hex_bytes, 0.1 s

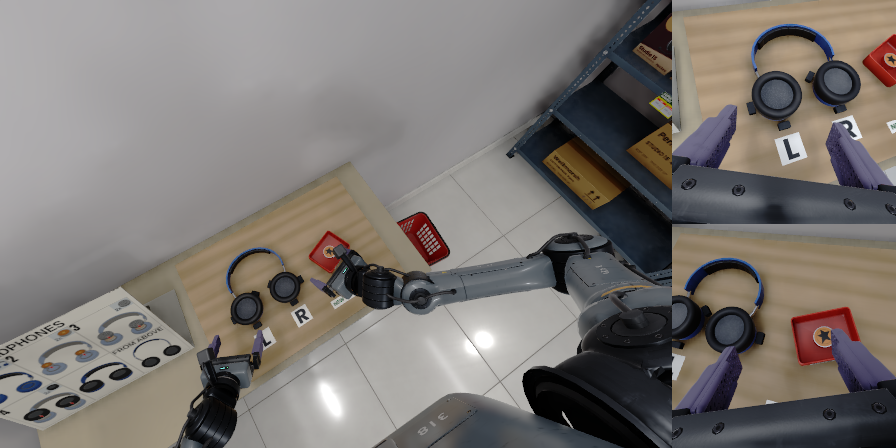R -22 781 180, -54 74 39, 59 0 81, 94. L -239 781 -2, -8 74 67, 99 0 11, 94. Base. Camera 938, 0 93 36, 100 0 0

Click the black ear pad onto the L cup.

done
